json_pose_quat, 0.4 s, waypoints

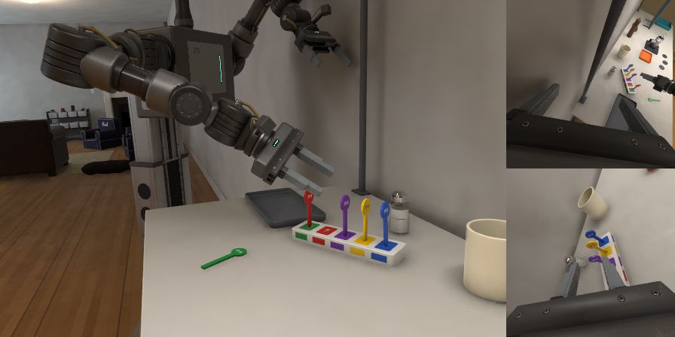R 654 -456 133, 83 15 -53, -21 -81 -55, 41. L 565 -27 360, 66 -38 -65, -48 -87 2, 110. Camera 849 -1117 315, -44 87 -22, 90 44 -5
{"right": {"position": [0.654, -0.456, 0.133], "rotation": [0.204, -0.845, 0.228, -0.438], "gripper": 0.041}, "left": {"position": [0.565, -0.027, 0.360], "rotation": [0.113, 0.881, -0.223, 0.401], "gripper": 0.110}}

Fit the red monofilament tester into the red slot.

{"right": {"position": [0.582, -0.420, 0.123], "rotation": [0.036, -0.841, 0.159, -0.515], "gripper": 0.036}, "left": {"position": [0.566, -0.027, 0.359]}}
